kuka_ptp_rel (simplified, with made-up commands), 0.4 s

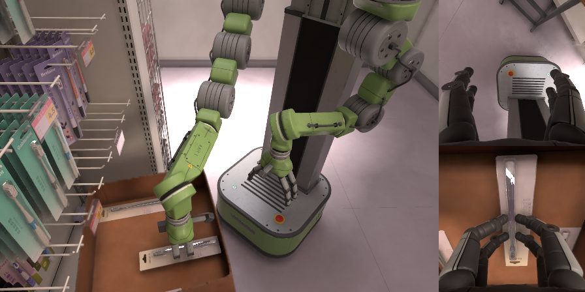R joints -26 48 2 37 147 104 116, 605 53 548, 0 0 -100, 55 83 0, 10, tips 18 -13 147, 18 13 146, -18 13 147, -18 -13 147. L joints -21 -57 61 102 129 135 -120, 278 124 590, 0 0 -100, 0 -100 0, 126, tips 18 74 147, 18 -74 147, -18 -74 147, -18 74 147. Torso joints 462. Camera 841 398 1320, -55 -49 -68, -68 73 2

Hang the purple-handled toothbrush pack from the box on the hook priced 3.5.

R: PTP_REL {A1 2.37, A2 -7.72, A3 13.26, A4 8.78, A5 -12.05, A6 20.93, A7 -12.99}
R: GRIP(0.0)
